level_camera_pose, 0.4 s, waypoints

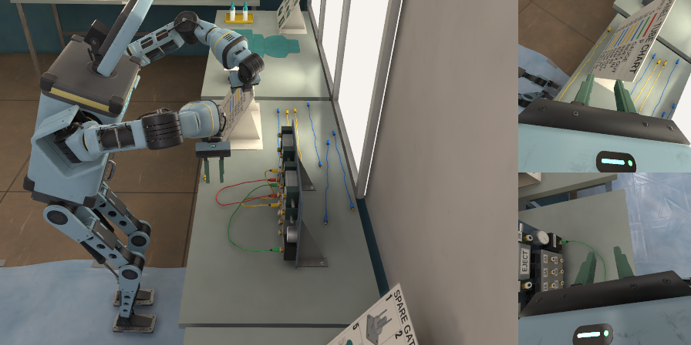R -130 968 1233, 6 77 -64, -100 1 -9, 33. L -67 889 1710, -25 76 60, 93 0 38, 37. Base. Camera 1218, 1 61 80, 100 -1 0
R467742558506577436400501491033 L483722677475576560593500538037 B500500500

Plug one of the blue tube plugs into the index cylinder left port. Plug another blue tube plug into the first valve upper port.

R468742558 B527552499
